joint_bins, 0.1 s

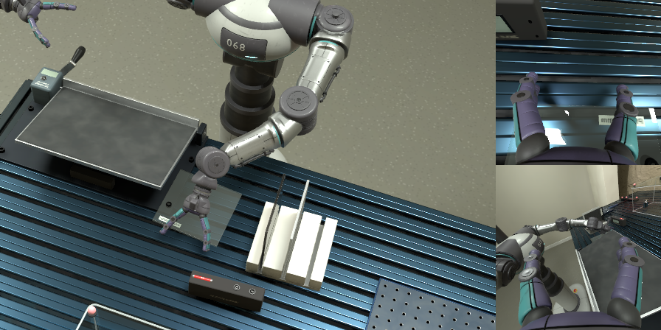R joints 148 63 9 52 28 -109 9, 314 -354 268, 17 98 -7, 94 -18 -27, 83, tips 0 -50 96, 8 49 97, -8 49 97. L joints 81 4 87 47 44 48 -30, 565 37 19, 76 -5 -64, -6 -100 1, 83, tips 0 50 96, 8 -49 96, -8 -49 96. Torso joints 220. Camera 1446 368 1500, -60 -14 -79, -32 94 7

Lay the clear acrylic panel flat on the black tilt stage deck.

128 128 128 128 128 128 128 255 128 128 128 128 128 128 128 128 128 128 130 127 133 126 130 132 255 128 128 128 128 128 128 128 128 128 128
